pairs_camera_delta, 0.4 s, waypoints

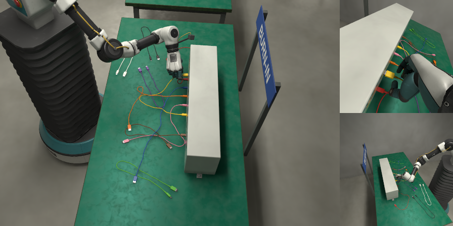R 61 -191 1645, 27 57 78, -6 81 -58, 12, tips 18 28 107, 17 66 107, 7 44 74, -10 40 66, -22 40 59. Base. Camera 1344, 3 -57 -82

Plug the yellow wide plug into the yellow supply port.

position x=+0 y=+0 z=+1 rotation rx=+0.0 ry=+0.0 rz=+0.0 grip=-8 thumb thumb_x=+0 thumb_y=+5 thumb_z=+0 index index_x=+1 index_y=-8 index_z=+1 middle middle_x=+0 middle_y=+0 middle_z=-1 ring ring_x=+0 ring_y=+0 ring_z=+0 little little_x=+0 little_y=+0 little_z=+0 | base forward=+0 left=+0 turn_left=+0.0
